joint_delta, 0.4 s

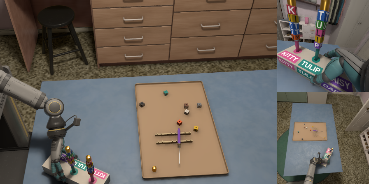R joints -51 58 23 68 99 -56 -30, 428 493 872, 27 48 -84, 87 -49 1, 71, tips 14 1 105, 18 87 105, 3 82 105. Torso joints 515. Base. Camera 1036 684 1852, -70 5 -71, 7 100 0

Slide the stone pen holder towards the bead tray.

R450500517508495476524485t500533496i499477504m500486499 B500500500
